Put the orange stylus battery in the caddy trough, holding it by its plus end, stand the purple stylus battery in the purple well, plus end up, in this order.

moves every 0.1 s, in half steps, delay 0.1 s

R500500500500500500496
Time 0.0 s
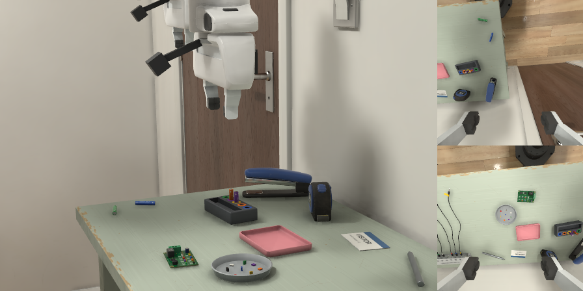C511 R501539514500600500472500596080e397451466 L481523635500600500472500596080e361455634

R500504510501504504500
R500512526503512508489
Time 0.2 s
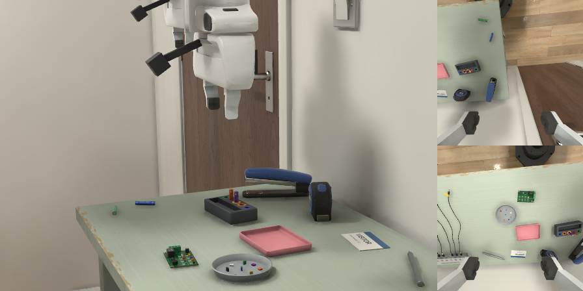C511 R501539514500600500472500596080e397451466 L480523635500600500472500596080e361455634

R503520544506520513500
R503524556507526517485
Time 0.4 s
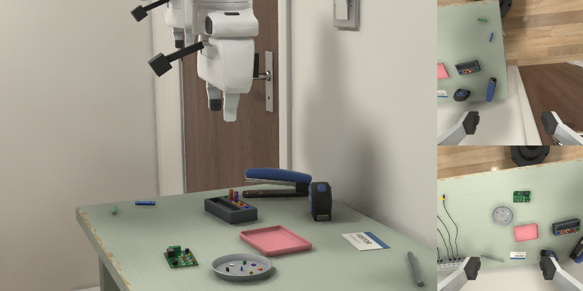C511 R501541519494600503481496598069e401452468 L480523635500600500472500596080e361455634

R504526564507528519500
R500528567509528519494
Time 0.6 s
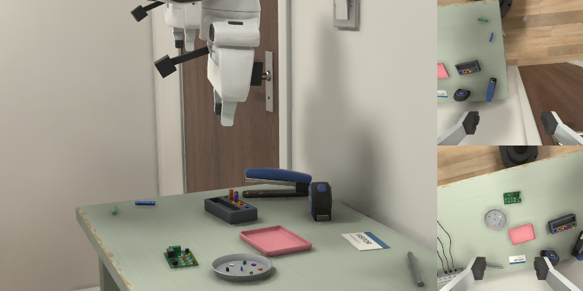C511 R501544526487599506493493599062e407454471 L481523635500600500472500596080e361455634

R502528566509530519500
R502528564509530519493
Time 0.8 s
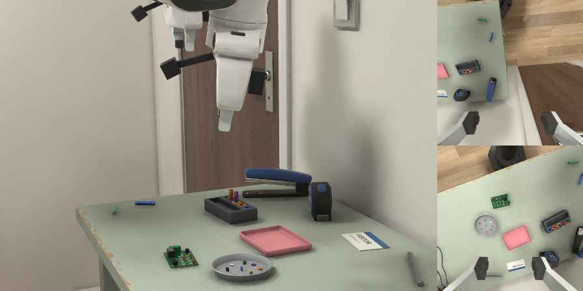C511 R501547532483598510502490599056e409455473 L481523635500600500472500596080e361455634

R504528564509528519500
R502526564509528519493
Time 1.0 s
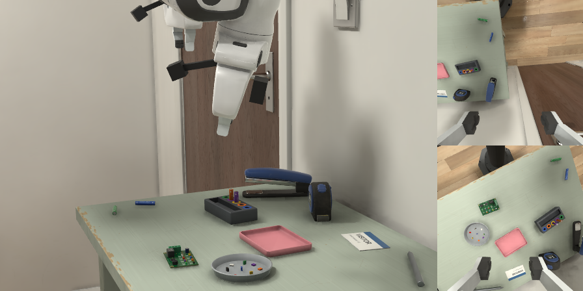C511 R502551541476596517517487598049e417458477 L480523635500600500472500596080e361455634

R502526566511528518500
R502528566511528518493
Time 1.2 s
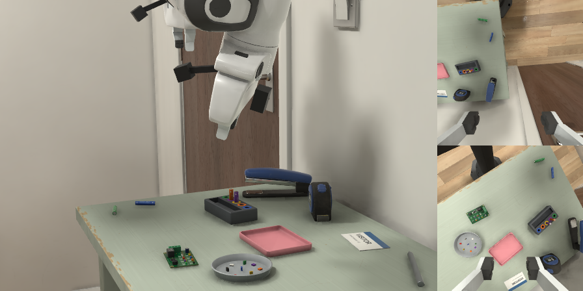C511 R502553549471593523529486595042e421461480 L480523635500600500472500596080e361455634

R504528562509528519500
R503528560509530519494
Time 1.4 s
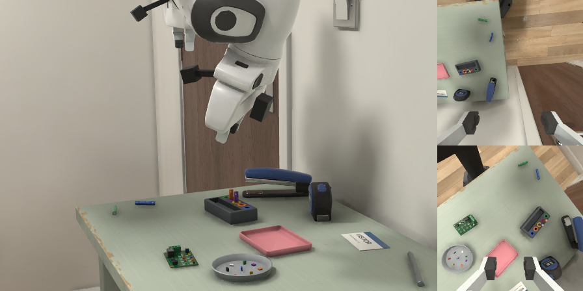C511 R502556554468590528538486591035e423463481 L481523635500600500472500596080e361455634

R503528556509530519500
R503528554509528519500
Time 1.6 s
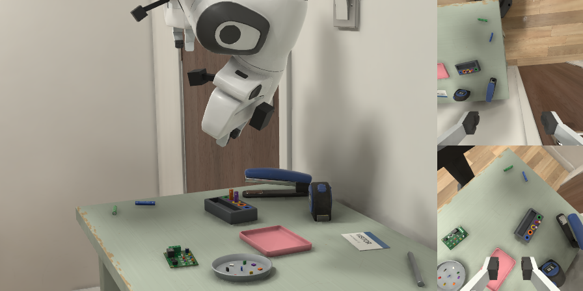C511 R503560562464586536552487584029e429467484 L480523635500600500472500596080e361455634

R503534556511528517500
R504540562511530517500
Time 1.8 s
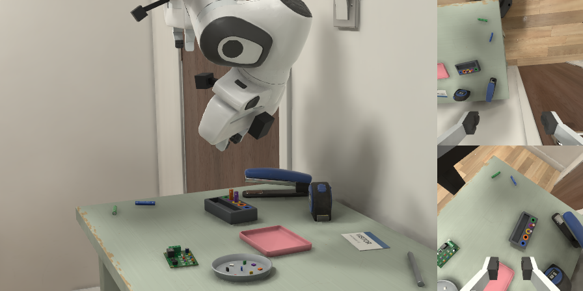C511 R503563569462582543562488577029e432470487 L480523635500600500472500596080e361455634

R503546560509530519500
R505548556509530519500
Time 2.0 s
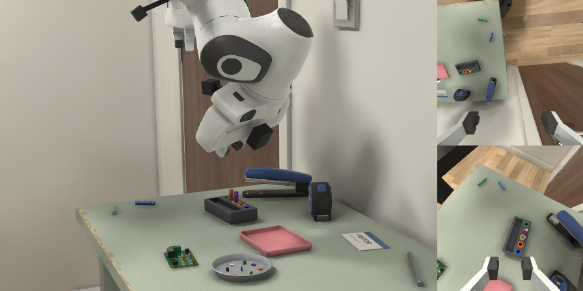C511 R503568576462578550572491569029e435474489 L481523635500600500472500596080e361455634

R504548552511530518500
R504548550511530517500
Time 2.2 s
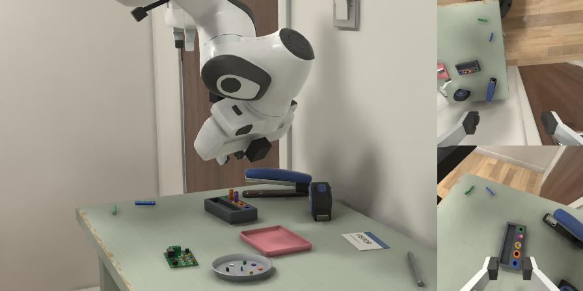C511 R504572580462574555578494562029e437476490 L481523634500600500472500596080e361455634

R505544542508526515500
R503532532506520511500
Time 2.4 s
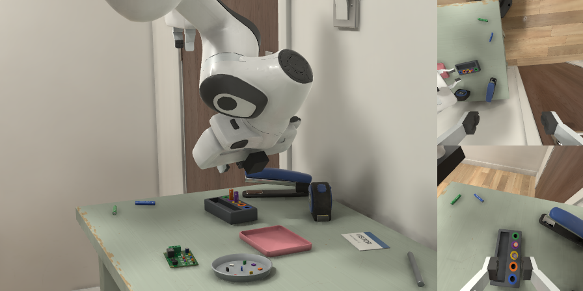C511 R504578586463570561585498553029e440480493 L481523635500600500472500596080e361455634

R503520518505512505500
R501506508502504502500
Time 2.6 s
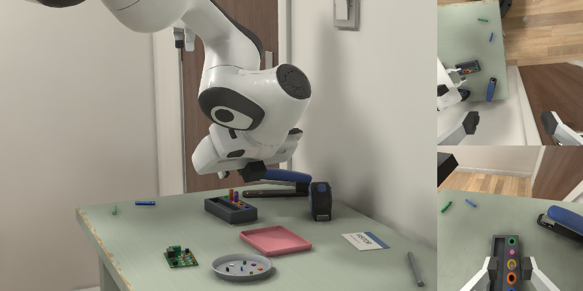C511 R504581589465567565588500547029e442484494 L481523635500600500472500596080e361455634

hold
hold
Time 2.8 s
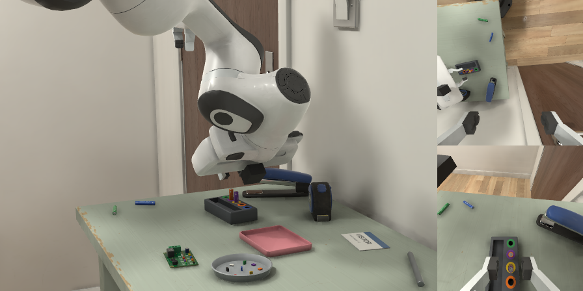C511 R504581590465567566588501547029e442484495 L481523635500600500472500596080e361455634

R498504500
R495522507
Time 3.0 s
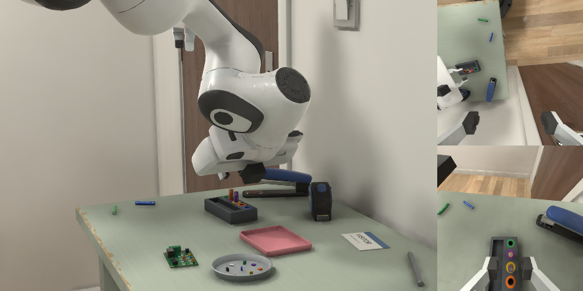C511 R504582590465567566588500547029e442484495 L481523635500600500472500596080e361455634

R492540513
R494540511
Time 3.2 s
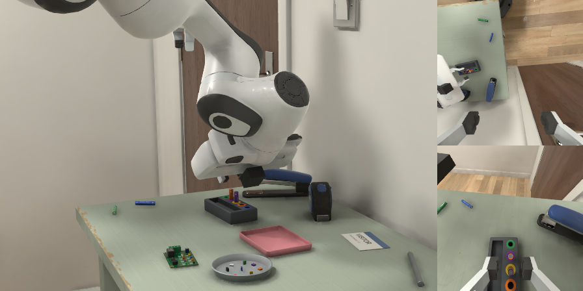C511 R504585591465567565588500547029e443485495 L480523635500600500472500596080e361455634

R499528504
R502516500
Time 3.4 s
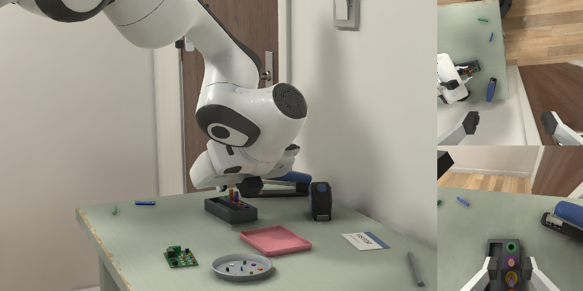C511 R503589592465567565588500547029e444488497 L481523635500600500472500596080e361455634

R500512500
hold
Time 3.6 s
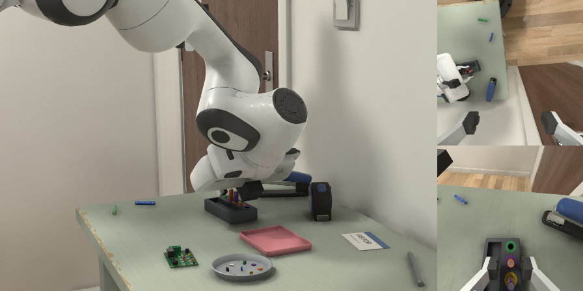C511 R503591592465567566588500547029e445489497 L481523635500600500472500596080e361455634

hold
R500500500500500500471
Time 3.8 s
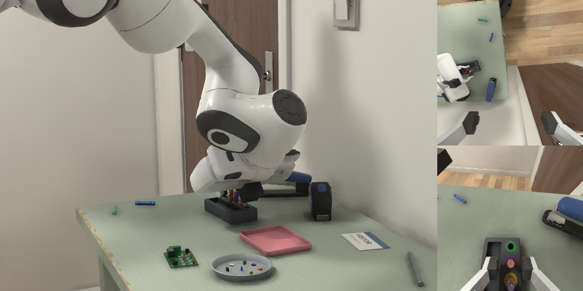C511 R503591592465567566588500547029e445489497 L481523635500600500472500596080e361455634

hold
hold
hold
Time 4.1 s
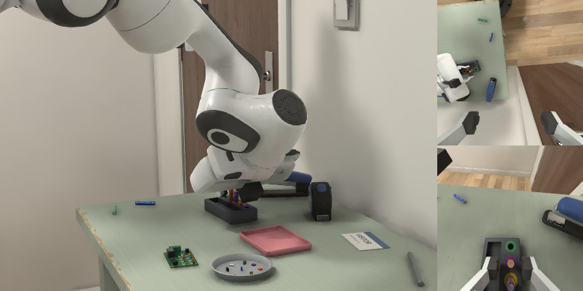C511 R503591592465567566588500547021e445489497 L481523635500600500472500596080e361455634

hold
hold
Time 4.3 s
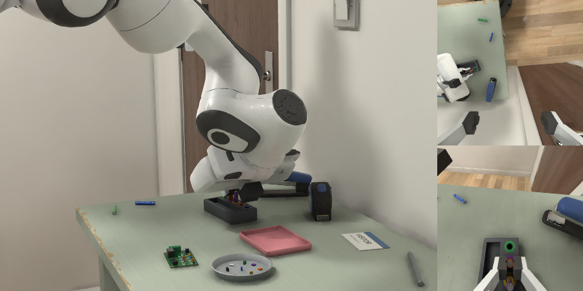C511 R503591592465567566588500547008e445489497 L481523635500600500472500596080e361455634

hold
hold
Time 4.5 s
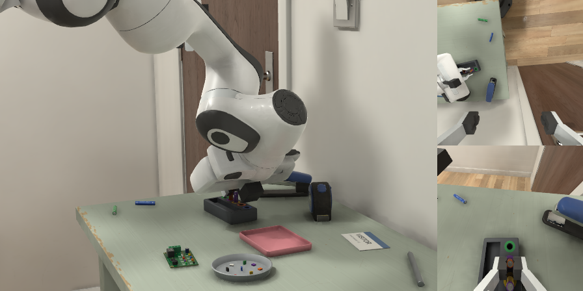C511 R503591592465567566588500547008e445489497 L481523635500600500472500596080e361455634

hold
hold
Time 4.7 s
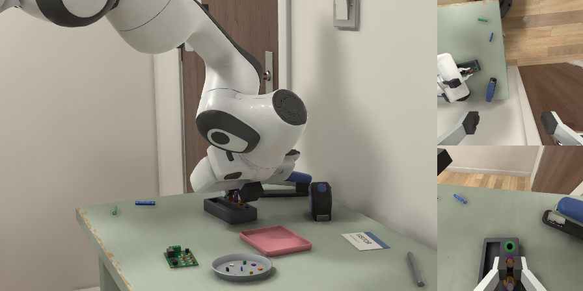C511 R503591592465567566588500547008e445489497 L481523635500600500472500596080e361455634

R500490500
R500478500
R502466500
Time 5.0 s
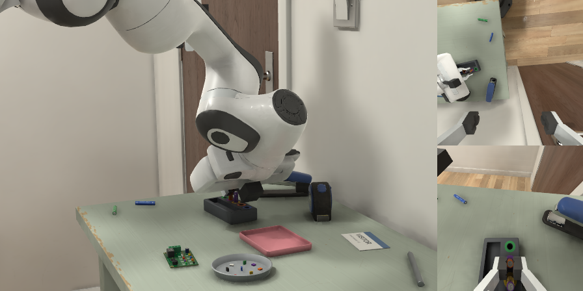C511 R503590592465567566588500547008e445489497 L481523635500600500472500596080e361455634

R500466500498500498500
R493478495487500494500
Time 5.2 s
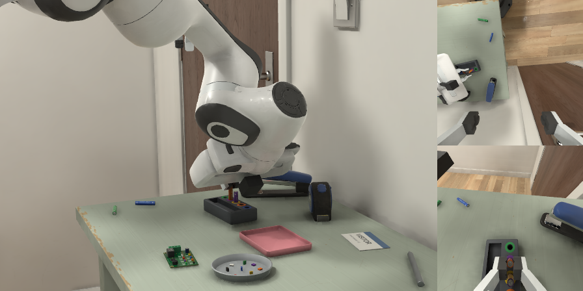C511 R503585592465567566588500547008e443486496 L481523635500600500472500596080e361455634

R485492492476500488500
R483496493471498484500
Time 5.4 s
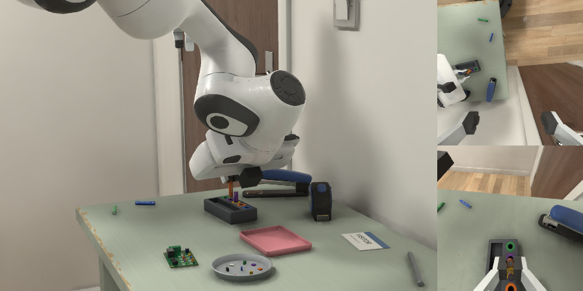C511 R502584591467572561588501547008e439483497 L481523635500600500472500596080e361455634

R485498492469498483500
R487500494469500483500
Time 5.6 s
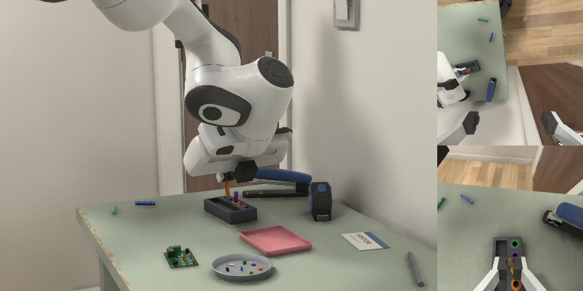C511 R500583590472580553588500547008e435480499 L481523635500600500472500596080e361455634

R489504496469500485500
R493504497469500483500
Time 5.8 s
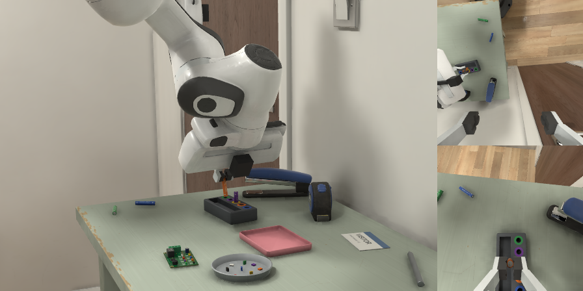C511 R499583589477587543588500547008e432479502 L480523635500600500472500596080e361455634

R495506497469500483500
R496506499469500485500
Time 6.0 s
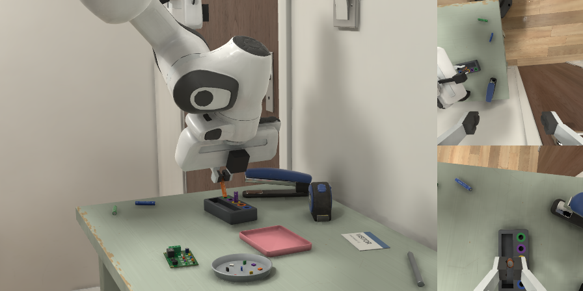C511 R499584588481592535588500547008e431479503 L481523635500600500472500596080e361455634

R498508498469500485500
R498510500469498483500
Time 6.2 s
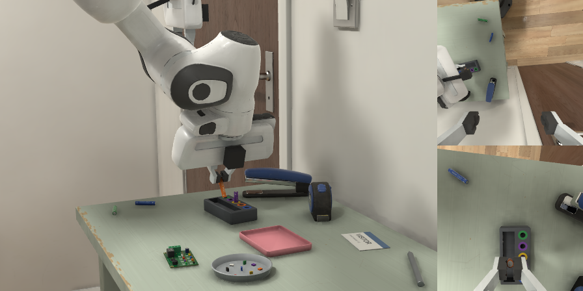C511 R498584588487596524589501546008e428479506 L480523635500600500472500596080e361455634

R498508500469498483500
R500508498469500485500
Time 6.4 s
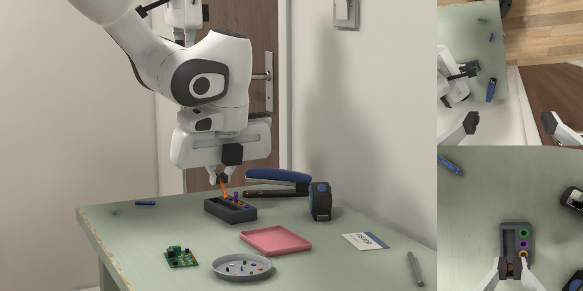C511 R498585588494599510588500547008e424481511 L480523635500600500472500596080e361455634

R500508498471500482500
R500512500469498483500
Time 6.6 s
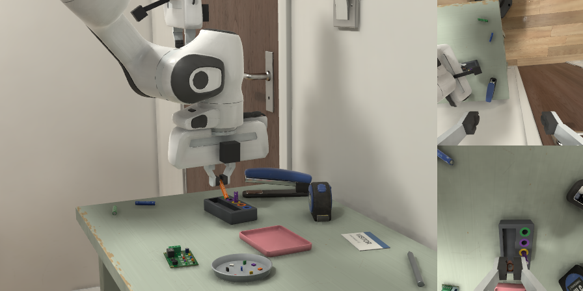C511 R498586588500600499589500546008e422482514 L481523635500600500472500596080e361455634

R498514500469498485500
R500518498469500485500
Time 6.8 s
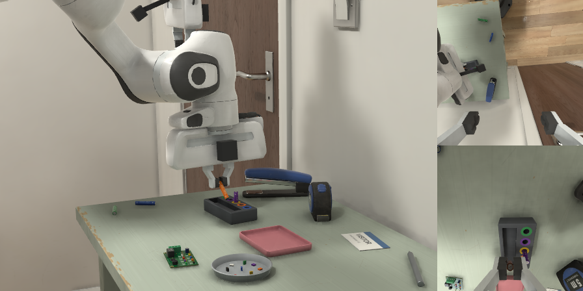C511 R498587588506599487588500547008e420485517 L481523635500600500472500596080e361455634

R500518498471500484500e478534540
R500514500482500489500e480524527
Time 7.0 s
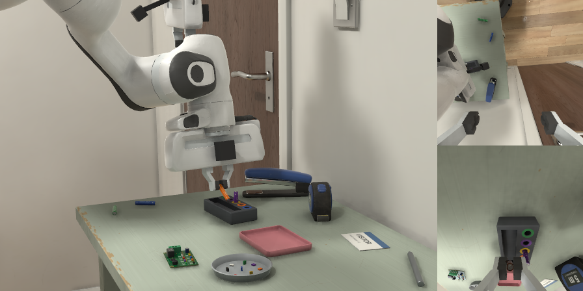C511 R498589587512596477588501547008e418488521 L481523634500600500472500596080e361455634

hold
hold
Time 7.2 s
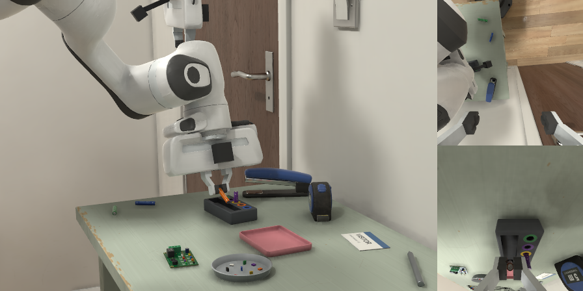C511 R498590588515595472588500547008e417489523 L481523635500600500472500596080e361455634

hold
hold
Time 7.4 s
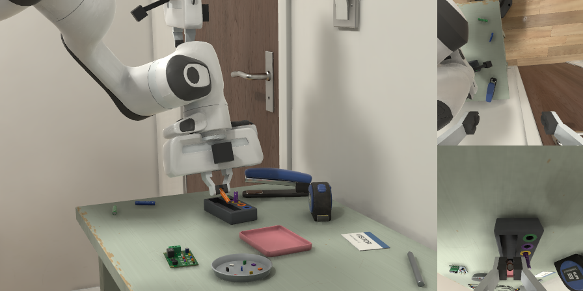C511 R498590587515595472588500547008e417490523 L481523635500600500472500596080e361455634

hold
R500508500502500502500
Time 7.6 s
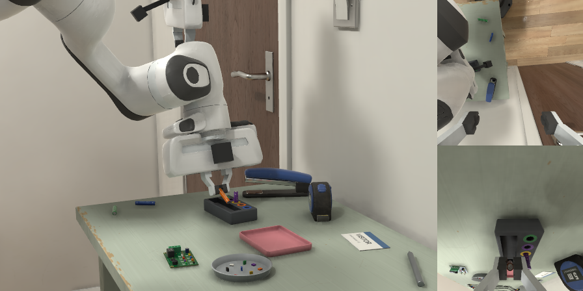C511 R498590587515595472588500547008e417490523 L481523635500600500472500596080e361455634

R498516498505500503500e497504505
R500516498e493506507
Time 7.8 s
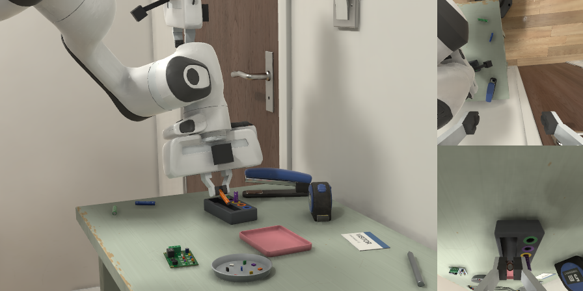C511 R498591587514595473588500547008e417490523 L481523635500600500472500596080e361455634

R500508502500498500510e493506507
R500502500500500500508e495504505
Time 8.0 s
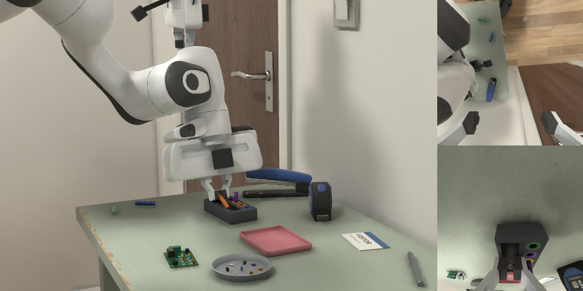C511 R498593587514595474588500547008e416491524 L481523635500600500472500596080e361455634

hold
R500500500
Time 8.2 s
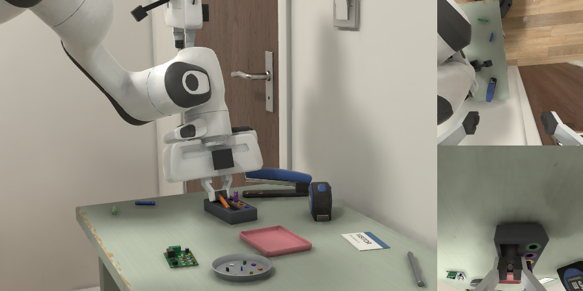C511 R498593587514595474588500547016e416491524 L481523635500600500472500596080e361455634

hold
hold
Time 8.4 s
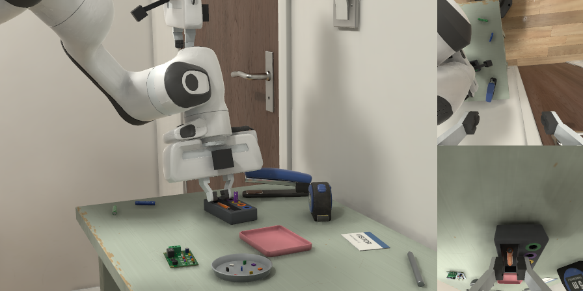C511 R498593587514595474588500547016e416491524 L481523635500600500472500596080e361455634

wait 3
R500482500
R502464500502500500508
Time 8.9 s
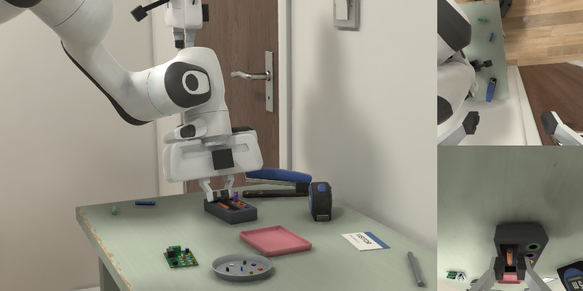C511 R498593587514595473588500547016e415490524 L481523635500600500472500596080e361455634

R508460501511500504500
R516472497518500511500
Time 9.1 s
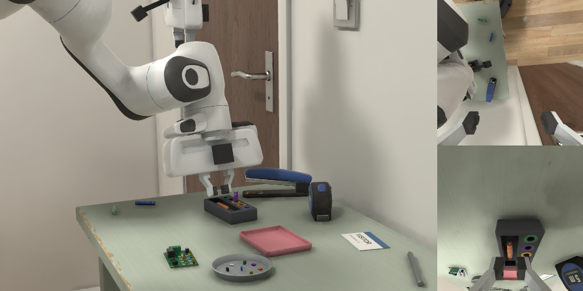C511 R498588587514596475588500547016e416487522 L480523635500600500472500596080e361455634

R523486494522500513500
R524496496524500512500
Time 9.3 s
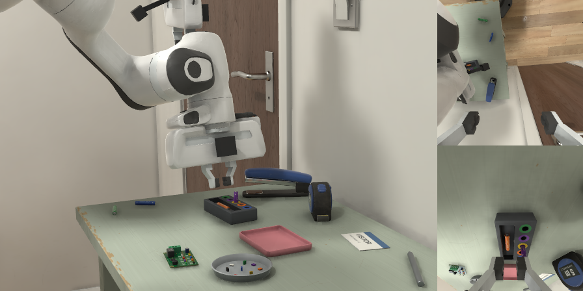C511 R501585587509598483588500547017e418486519 L481523635500600500472500596080e361455634

R526502496524500512500
R528502496522500511500
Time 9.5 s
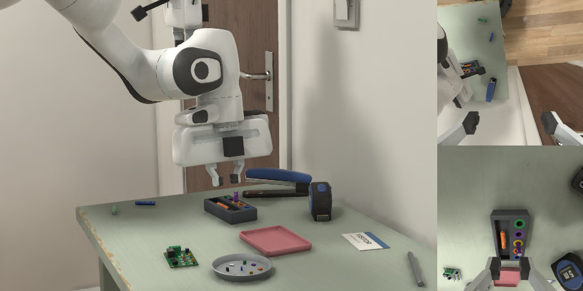C511 R503586587504600492588500547024e421485517 L480523635500600500472500596080e361455634

R518502497513500508500
hold
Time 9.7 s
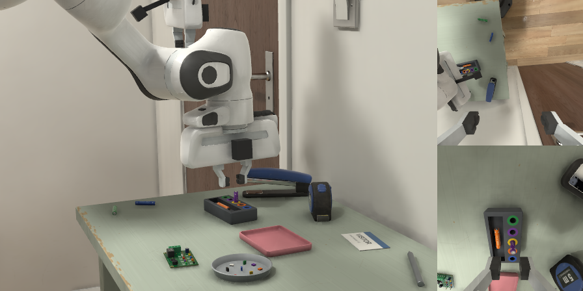C511 R506586586501600499588500547024e424485515 L481523635500600500472500596080e361455634

hold
hold
